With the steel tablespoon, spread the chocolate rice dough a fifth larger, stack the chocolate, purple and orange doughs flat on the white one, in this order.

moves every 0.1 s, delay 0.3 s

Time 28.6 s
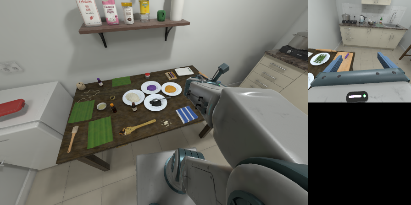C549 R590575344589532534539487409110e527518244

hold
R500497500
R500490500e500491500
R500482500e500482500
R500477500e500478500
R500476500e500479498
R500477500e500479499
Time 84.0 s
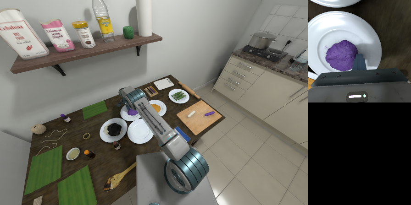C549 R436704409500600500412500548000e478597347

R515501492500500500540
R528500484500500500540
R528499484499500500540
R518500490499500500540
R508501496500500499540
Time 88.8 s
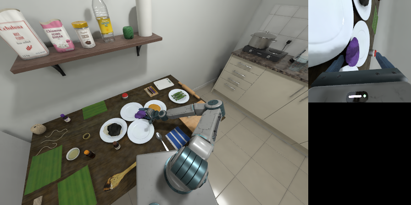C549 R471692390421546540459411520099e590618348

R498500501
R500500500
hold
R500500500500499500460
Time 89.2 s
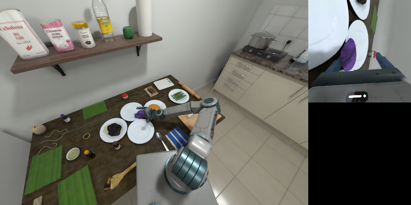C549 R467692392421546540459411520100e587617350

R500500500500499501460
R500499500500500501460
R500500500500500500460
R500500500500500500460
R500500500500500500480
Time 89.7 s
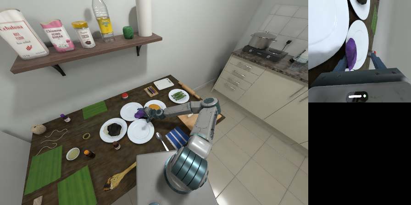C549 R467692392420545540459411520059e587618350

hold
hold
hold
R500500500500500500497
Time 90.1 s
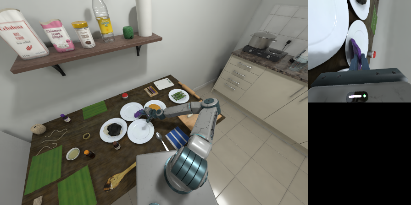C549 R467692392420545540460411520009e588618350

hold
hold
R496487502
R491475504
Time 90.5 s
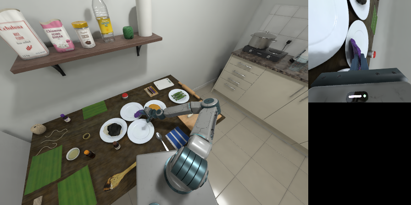C549 R467692392420545540459411520006e587618350

R488467505500500500508
R489465504
R491461504
R490459503
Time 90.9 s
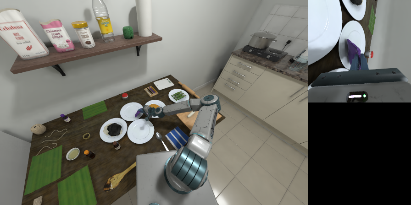C549 R465685393420545540459411520006e586613351

R488459500500499500500
R484462495500498499500
R473475483500495498500
R462489472499492498500
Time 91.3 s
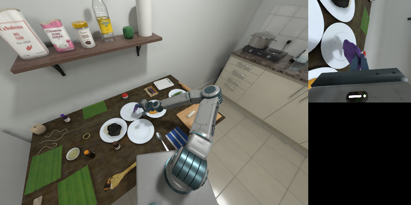C549 R460668395420546540459411520007e581597353

R457498466499491497500
R458499466500491497500
R458498465500491498500
R458499465499490498500
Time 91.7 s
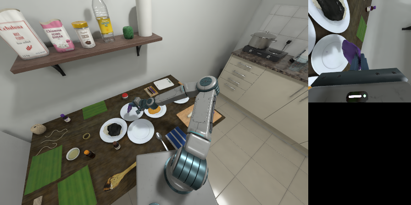C549 R445660385418549531454413517007e567581356

R457499465499490498500
R457499466499490498500
R458498466500490499500
R461498467500491500500
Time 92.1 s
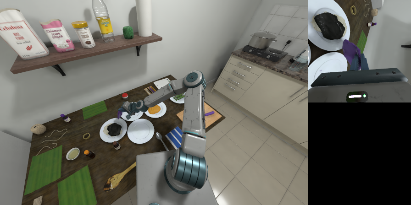C549 R427659370417552519449414511007e549577359

R467498473500493500500
R475499479499494500500
R487499489
R497499496500499500500
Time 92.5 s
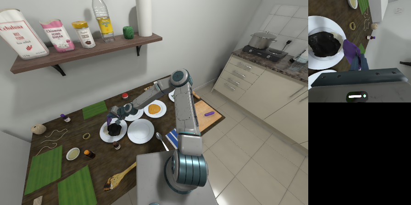C549 R412659358415553509448415505007e536576360

hold
hold
hold
hold
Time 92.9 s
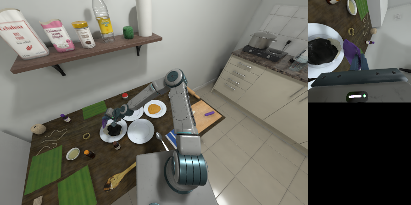C549 R407659354415553505447415503007e530576360

R490511501
R480524503
R480532504
R488532503
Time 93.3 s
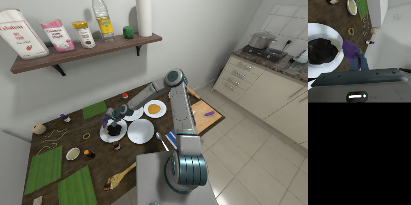C549 R406660354415553505447415503006e528577361

R503528501
R515524500
R522519499
R525516498
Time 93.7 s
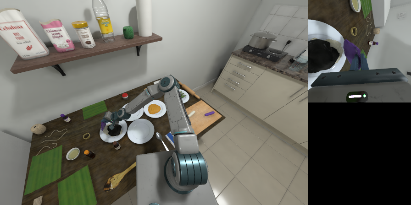C549 R400672355416553505447415503006e522587363

R524517498
R522519499
R520520499
R518520499
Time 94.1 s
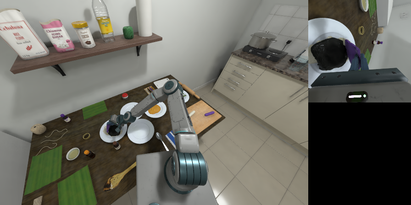C549 R411682354415553505447415503006e531598366

R515519499
R512517499
R508510499
R503504500
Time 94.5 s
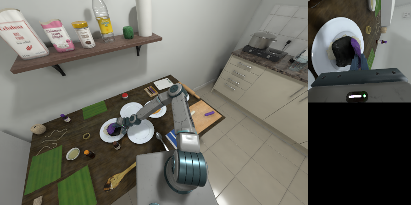C549 R418690354415553505447415503006e539606366

hold
hold
R500499500500500500514
hold
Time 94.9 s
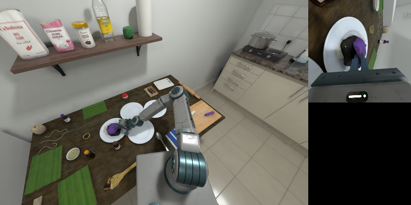C549 R420693353415553505447415503006e541609366

hold
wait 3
R510497499
R519493498
R524488498
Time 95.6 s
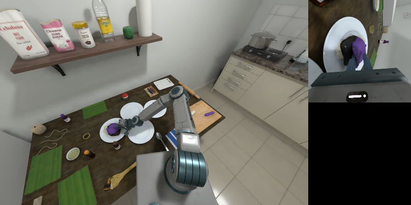C549 R420693353415553505447415503020e541608366

R524485498
R523477500499500499500
R523470503498501498500
R527474513495503494500
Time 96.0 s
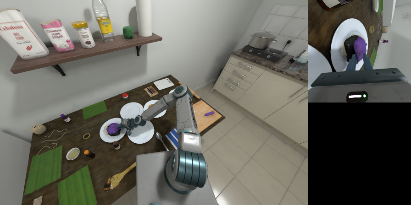C549 R427690353415553505447415503020e547606365

R531485523492505489500
R532492529490507487500
R532495530490508486500
R532497530490509486500
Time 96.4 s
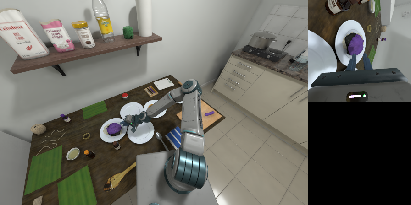C549 R439678357419558505442419509020e556585361

R532498530491509486500
R532499530492509486500
R532500531492509486500
R532501531492510486500
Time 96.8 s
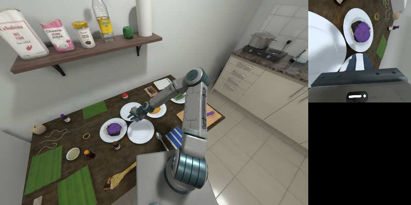C549 R453676369433574504430434527020e551566354

R532502530493511486500
R533503530494511486500
R533504531494511486500
R532506531495511485500e471498498
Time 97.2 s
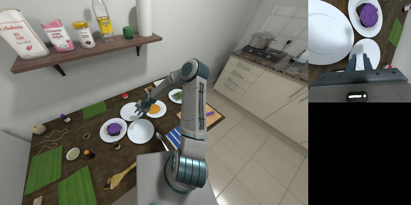C549 R465677381447585503424451542020e544557350

R532507530496511485500e472503501
R533508530496511486500
R533509530496511486500
R532510530497512486500
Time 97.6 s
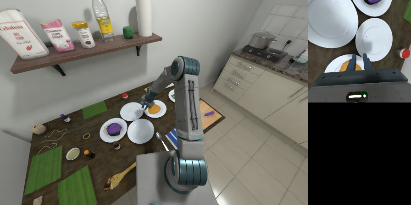C549 R480678395469595502424474560020e529553348

R530510528498512486500
R525508524499509488500
R519506518499506491500
R511504509500504495500
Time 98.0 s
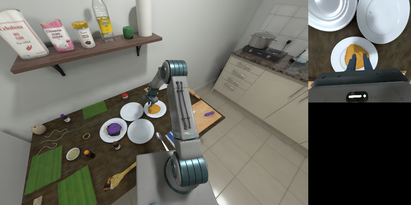C549 R494682408489599500432492573020e519559351

hold
hold
R500500500
R498501502501499501479
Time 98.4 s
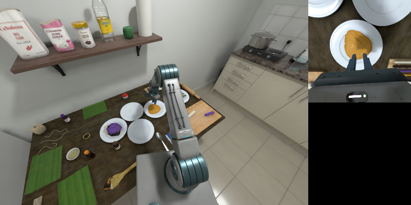C549 R501684414500600500438500578020e515563352

R488508509504497503500
R477515517507495506500
R467521523509493509500
R466523524510492510500
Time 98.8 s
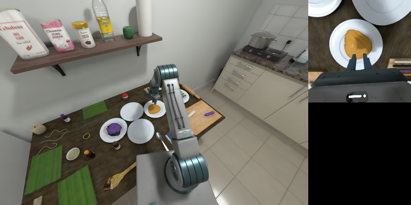C549 R500685415499600501437499578003e515564353

R476524516508494507500
R489524507505497504500
R499519499
R505513496
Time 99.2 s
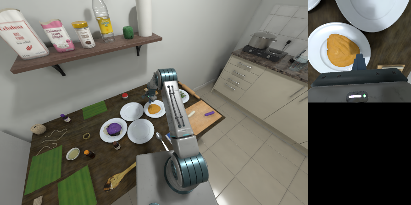C549 R488693423488599511432484571000e516572357

R507508493
R508505491
R509502491498500497500
R510502491494500494500
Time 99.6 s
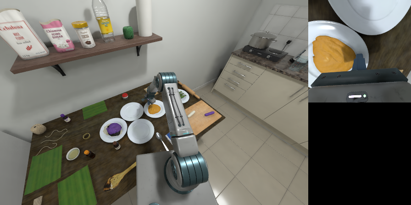C549 R487701424484598515430478568000e517577359

R507503492491500492500
R507503493490500490500
R505503495492500492500
R503503497495500495500
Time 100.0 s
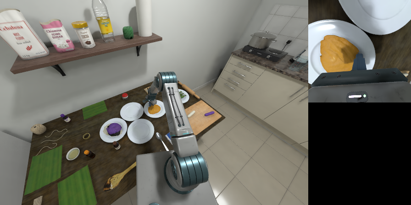C549 R491702420489599510429485569000e515577359

R502503498497500497500
hold
hold
hold
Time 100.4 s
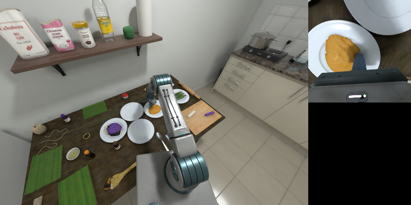C549 R492703418499600501428499570000e510581359

R511501489500500500540
R520501480500500500540
R521501480500501500540
R514501488500501500540
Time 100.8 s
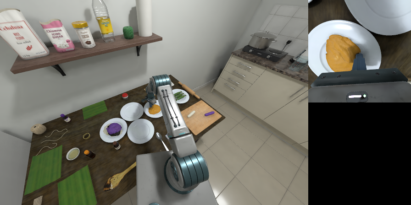C549 R492704418500600500428500570000e511580358

R505501495500500500529
R501501498
hold
hold
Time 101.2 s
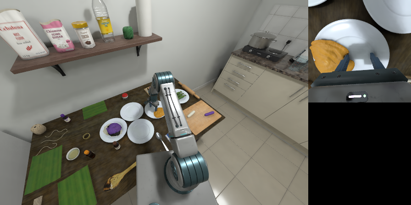C549 R499704412500600500429500570078e513575358

R501502500
R501503500
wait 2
R505502495499500499526
R508502492498500498500
R506502494
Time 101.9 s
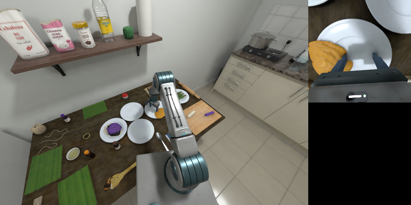C549 R499704411500600500429499570079e514575358

hold
hold
R500491500502501502495
R500480501504502504500
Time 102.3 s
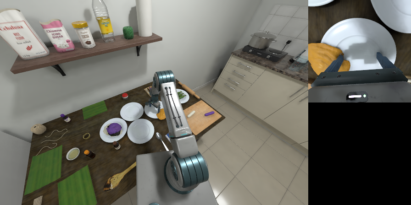C549 R501703409501600499429501570104e514574357

R501472501509503508500
R503473499512503511500
R508475495514503513500
R511479491514503514500
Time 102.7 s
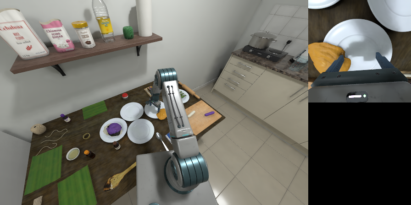C549 R501698410497600504430495571099e516570356

R517485485515502513500
R522490480515500513500
R524493476515499513500
R524493475515500514500
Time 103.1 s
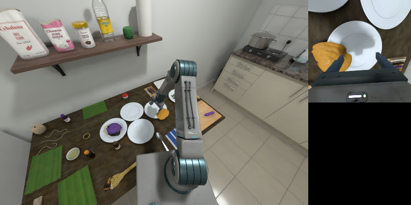C549 R505688407479595524437468571099e533557351

R523493475515500514500e589526474
R524493476515499514500
R523495476514499514500
R522498478514500514500
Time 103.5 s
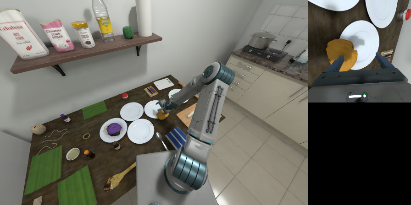C549 R515685397462581544446442561099e568559344

R518504481515500514500
R514510484515500513500
R510512488512499511500
R507511492509500508500
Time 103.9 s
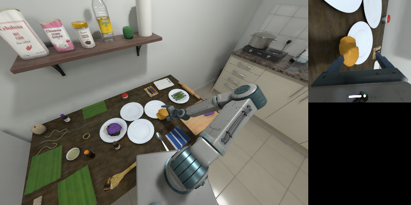C549 R524683388448562559459421546099e602575329

R503507496505500505500
R501503499
hold
hold
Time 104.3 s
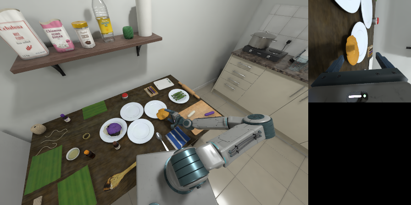C549 R528687383441543568471410532099e621602309

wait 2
R498507501
R496513504
R492511508
R490505512
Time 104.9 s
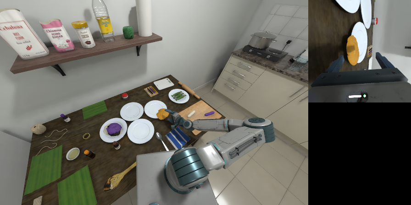C549 R528687383440542568472409532099e622606307

R488501514
R488500514
R489499513
R490499512
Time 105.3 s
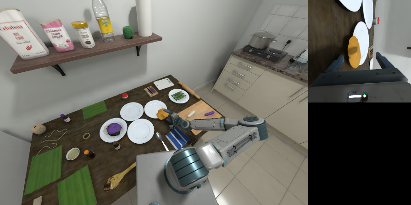C549 R525691386440542568472409532099e620610312

R493499507
hold
hold
hold
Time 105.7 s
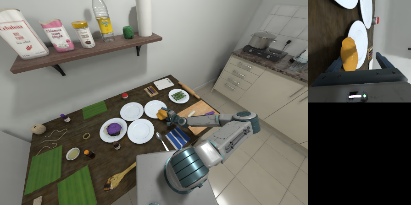C549 R520691392440542568472409532099e616609320

R500500500500500500460
R500500500500500500460
R500500500500500500460
R500500500500500500460
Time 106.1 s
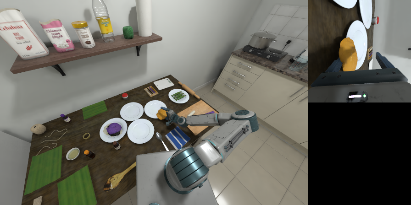C549 R520691392440543568472409532099e616609320

R500500500501500500460
R500499500501500500481
R500500500500500500500
hold
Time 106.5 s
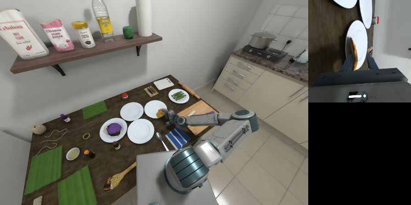C549 R520691392440543568472410532016e616609320

hold
R500499500500500500497
hold
hold
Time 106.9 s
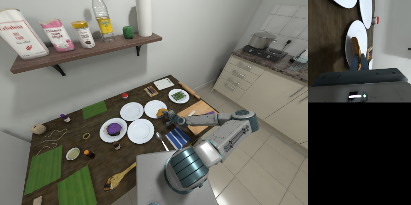C549 R520691392440542568472409532007e616609320

hold
R496488504
R493475507500500500509
R491467508
R492464508
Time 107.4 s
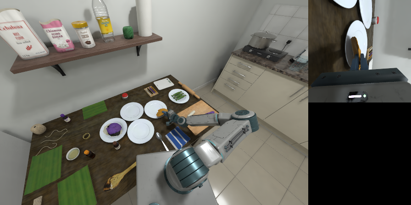C549 R520691392440542568472409532005e615607321

R493460508
R493457506
R490456504501499500500
R484459500500497499500
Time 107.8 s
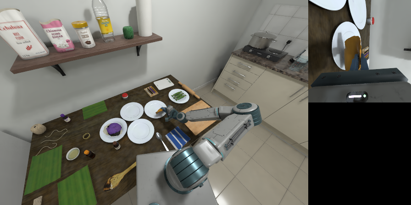C549 R517679396440543568472410532006e613596323

R470472492499494498500
R456486484498492497500
R449496480498491496500
R448498479498490495500
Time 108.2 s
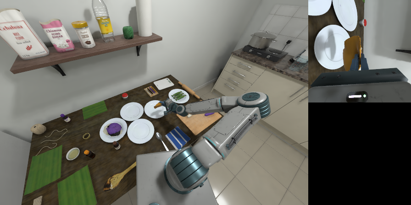C549 R511659397439543566470410531006e605575325

R448499478498489496500
R448499478498489497500
R448499478498489497500
R448499478498489497500
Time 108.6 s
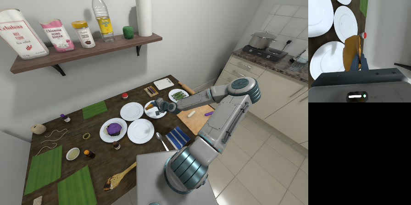C549 R493657390434549557462413530006e593568333

R448499478498489498500
R449499478499489499500
R449498478499488499500
R448498479499488499500
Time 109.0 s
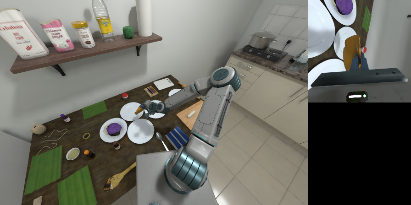C549 R470657380428553544453415526006e575563343

R448498478499489500500
R448499478499489500500
R449499478500489501500
R449498478500489501500
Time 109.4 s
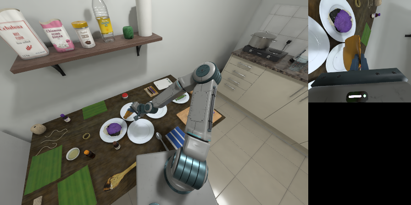C549 R445656370422556529447417518006e553562351

R449498479500489502500
R451498479500489502500
R459499483500491502500
R470498487500493502500
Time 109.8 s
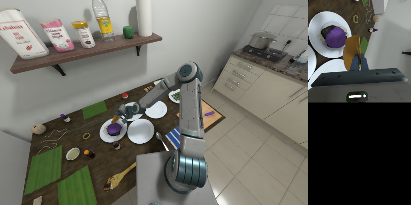C549 R423656360418555516446417510006e537565355

R484499493
hold
hold
hold
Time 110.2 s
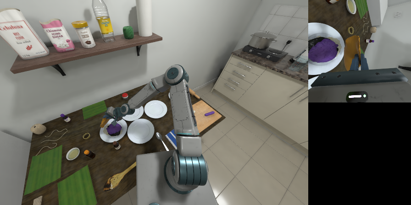C549 R409656354416553506447415504006e528569357

hold
hold
hold
R486506499
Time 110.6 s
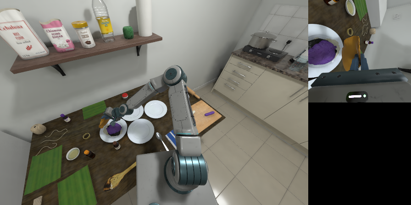C549 R407656354415553505447415503006e527570357

R474513498
R476521497
R490523498
R507522499
